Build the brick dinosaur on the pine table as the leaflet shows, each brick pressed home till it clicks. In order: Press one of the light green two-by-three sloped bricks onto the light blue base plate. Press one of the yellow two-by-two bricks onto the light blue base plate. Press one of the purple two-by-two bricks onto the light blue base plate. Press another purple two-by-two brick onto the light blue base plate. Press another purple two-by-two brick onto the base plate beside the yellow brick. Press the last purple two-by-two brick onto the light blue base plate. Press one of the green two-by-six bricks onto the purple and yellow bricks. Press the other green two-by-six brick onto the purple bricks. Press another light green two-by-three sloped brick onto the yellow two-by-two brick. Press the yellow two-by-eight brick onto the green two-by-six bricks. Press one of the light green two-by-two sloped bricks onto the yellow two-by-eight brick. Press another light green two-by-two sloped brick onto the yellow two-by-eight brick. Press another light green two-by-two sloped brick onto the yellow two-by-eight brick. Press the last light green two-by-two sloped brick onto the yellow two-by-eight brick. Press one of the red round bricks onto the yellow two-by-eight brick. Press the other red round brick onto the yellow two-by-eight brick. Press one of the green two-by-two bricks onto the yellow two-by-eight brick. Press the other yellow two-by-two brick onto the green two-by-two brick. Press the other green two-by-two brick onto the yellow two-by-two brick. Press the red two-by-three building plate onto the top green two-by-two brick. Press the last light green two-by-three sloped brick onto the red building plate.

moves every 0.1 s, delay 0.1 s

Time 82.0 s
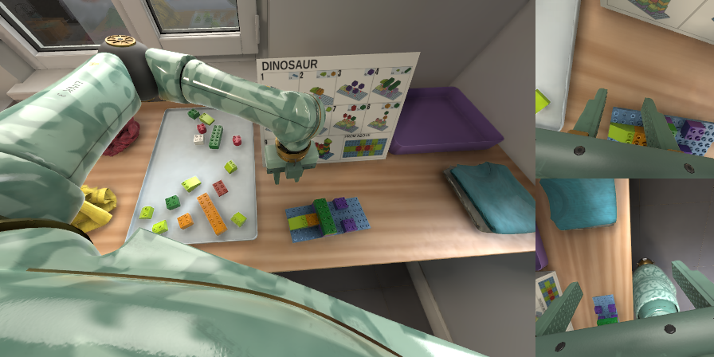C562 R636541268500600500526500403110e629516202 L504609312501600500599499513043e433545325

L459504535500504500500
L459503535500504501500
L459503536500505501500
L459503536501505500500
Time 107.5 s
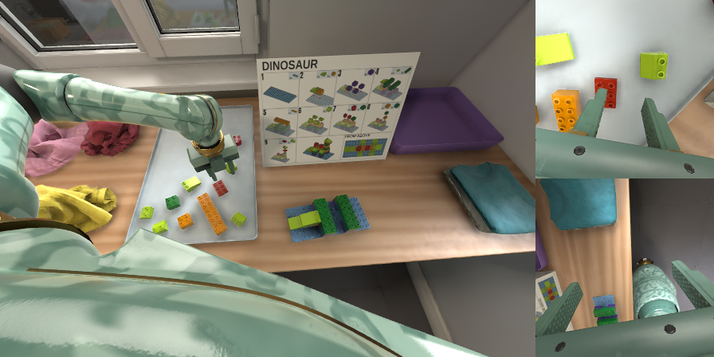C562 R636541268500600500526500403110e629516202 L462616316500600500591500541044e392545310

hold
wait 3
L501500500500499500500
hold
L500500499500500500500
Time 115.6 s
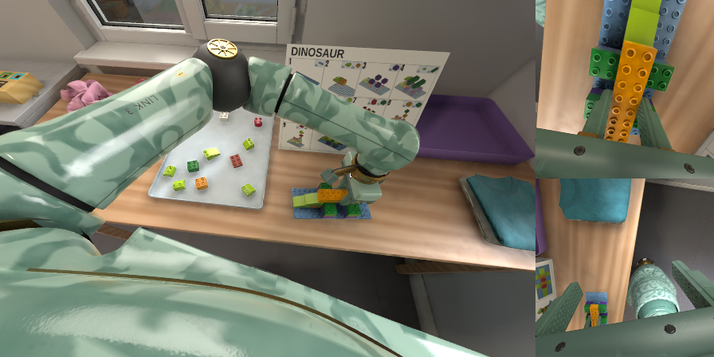C561 R636541268500600500526500403110e629516203 L547615299500600500500500600031e479541314

hold
hold
L499505500
L499501500500500500510
L499500500500500500504
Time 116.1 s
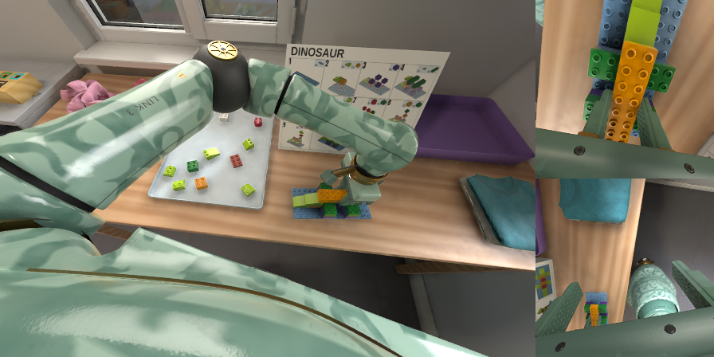C562 R636541268500600500526500403110e629516203 L547614298500600500500500600032e479541314

L499497499
L499485499
L500476500
L500482500
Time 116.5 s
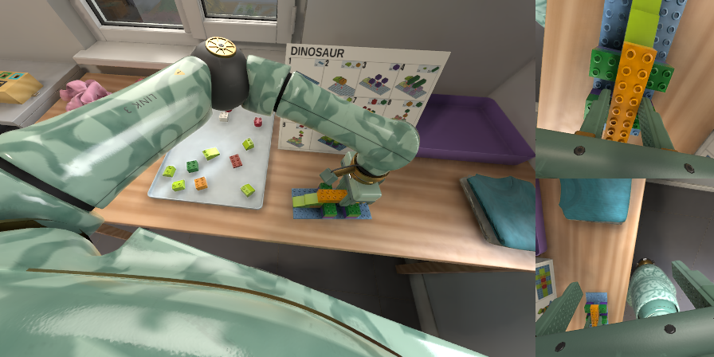C562 R636541268500600500526500403110e629516202 L546609298500600500500500600035e478537315

hold
hold
L500500500500500500477
hold
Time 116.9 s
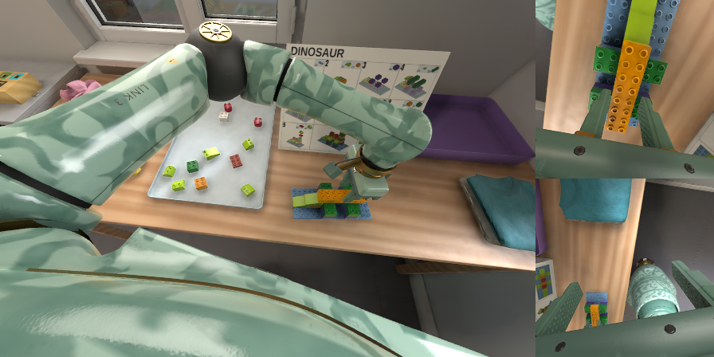C562 R636541268500600500526500403110e629516202 L546608298500600500500500600033e478536315

L499499499
hold
L500500500
L500502500
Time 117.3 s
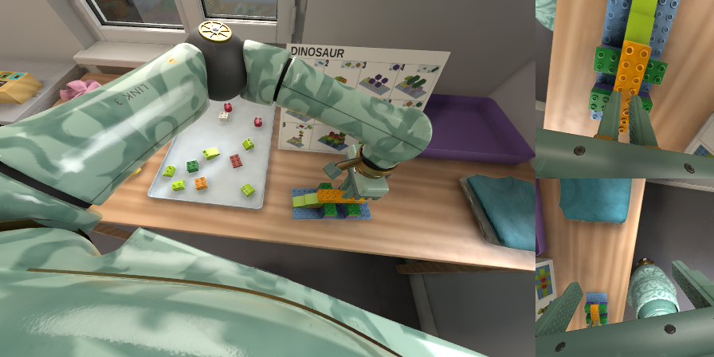C562 R636541268500600500526500403110e629516202 L546608298500600500500500600012e478536315

L500504500
L500504500
L499504499
L499504499
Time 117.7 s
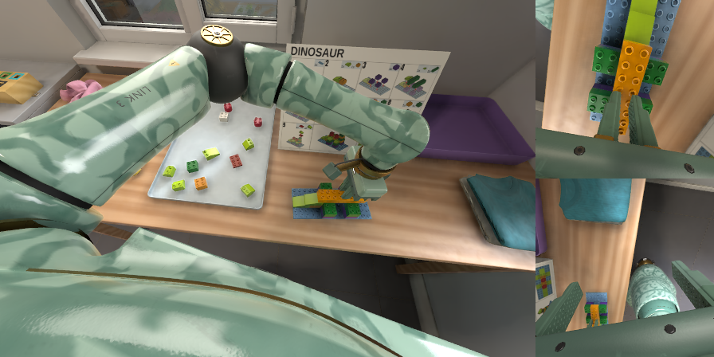C562 R636541268500600500526500403110e629516202 L546609298500600500500500600012e478537314

L500505500
L500506500
L500508500
L500510500
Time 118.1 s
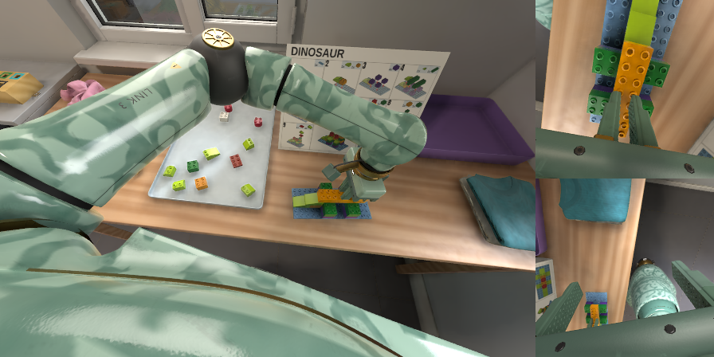C561 R636541268500600500526500403110e629516203 L547610299500600500500500600012e479538315

L500512500
L500514500
L500515500
hold
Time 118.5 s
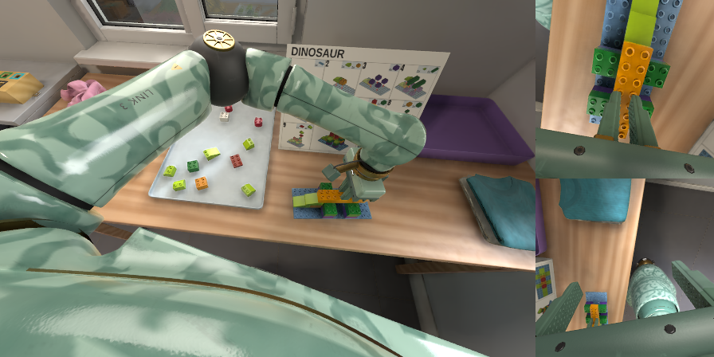C561 R636541268500600500526500403110e629516203 L547610299500600500500500600012e479538315

hold
L500507500
L500500500
L501494500500500500500
L500489500
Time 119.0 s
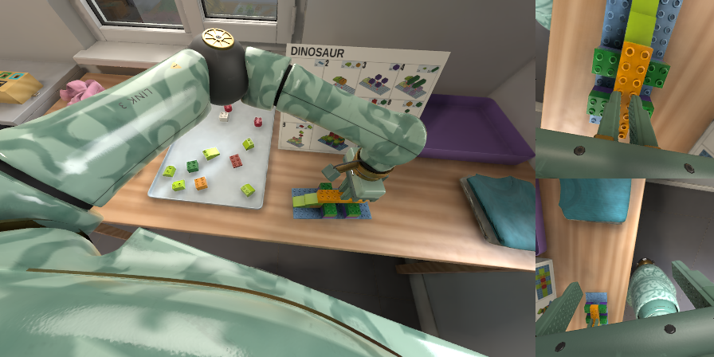C562 R636541268500600500526500403110e629516202 L546610298500600500500500600012e478537314

L499490499
hold
hold
hold
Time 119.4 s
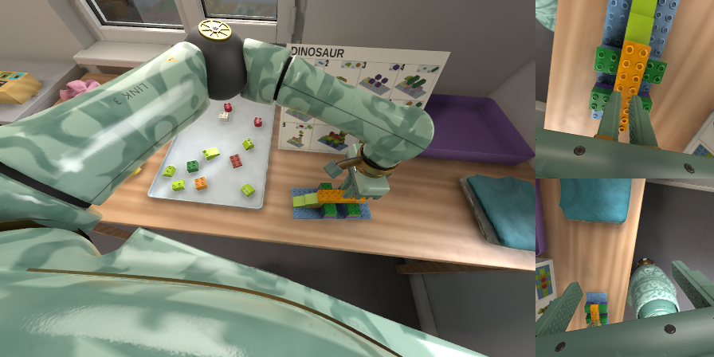C562 R636541268500600500526500403110e629516202 L546607298500600500500500600012e478536315

L496494502500501500532
L490489505500503500500
L478490513500505500500
L466494520500506500500
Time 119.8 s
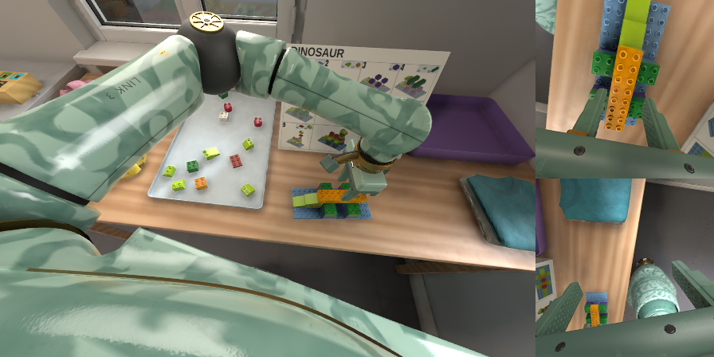C562 R636541268500600500526500403110e629516202 L541604301500600500504500600044e473534318

L458498523499508500500
L454502522499510500500
L452504521500513501500
L451505520500515501500
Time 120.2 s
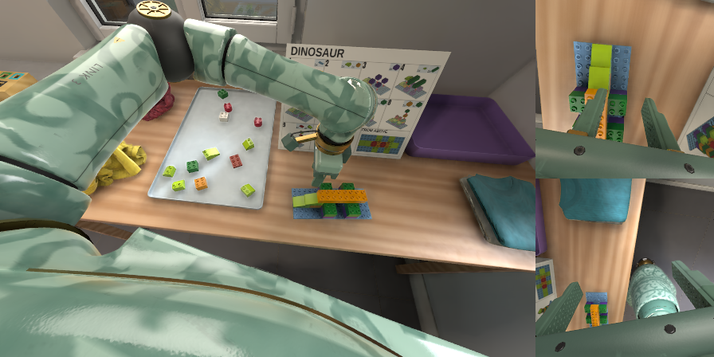C562 R636541268500600500526500403110e629516202 L522604311500600500519500598044e453534324

L451505517500517500500
L450505515500518500500
L448505513500519501500
L448505511500519501500
